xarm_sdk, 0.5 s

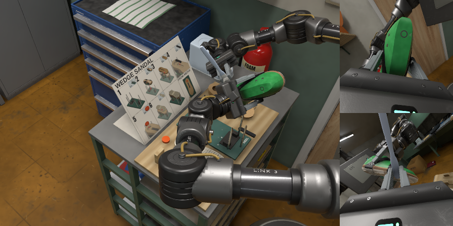R 533 -86 353, -54 83 15, 64 52 -57, 17. L 414 -34 398, -45 -89 -1, -63 33 -70, 72. Base. Camera 251 726 1096, 36 -56 -74, -85 -53 0
right.set_servo_cartesian([533.4, -85.9, 352.6, -74.8, -54.0, 20.7])
right.set_gripper_position(131)
left.set_servo_cartesian([414.1, -34.3, 398.3, -90.7, -45.4, 153.6])
left.set_gripper_position(555)
base.move(0.0, 0.0, 0.0)

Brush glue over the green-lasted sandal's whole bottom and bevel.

right.set_servo_cartesian([536.2, -81.2, 348.0, -68.9, -55.1, 17.3])
right.set_gripper_position(1)
left.set_servo_cartesian([413.2, -34.6, 399.6, -90.5, -45.2, 153.3])
left.set_gripper_position(487)
